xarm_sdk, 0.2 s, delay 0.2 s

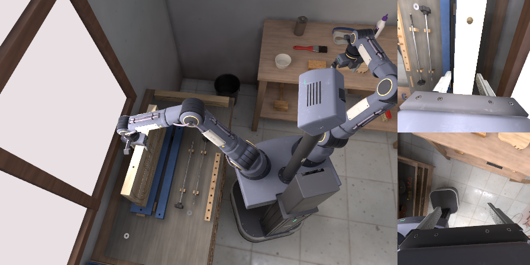R 355 -370 400, 0 0 -100, 0 -100 0, 110. L 249 678 304, 0 0 -100, 39 92 0, 60. Base. Camera -368 391 1517, 46 -1 -89, -20 -98 -9
right.set_servo_cartesian([355.3, -370.4, 400.1, -180.0, 0.1, 0.0])
right.set_gripper_position(850)
left.set_servo_cartesian([249.3, 678.0, 303.7, 180.0, 0.0, 157.3])
left.set_gripper_position(463)
base.move(0.0, 0.0, 0.0)

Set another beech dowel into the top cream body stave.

right.set_servo_cartesian([355.2, -370.6, 400.2, -179.9, 0.1, 0.0])
left.set_servo_cartesian([235.2, 656.3, 345.8, 180.0, 0.7, 150.9])
left.set_gripper_position(215)
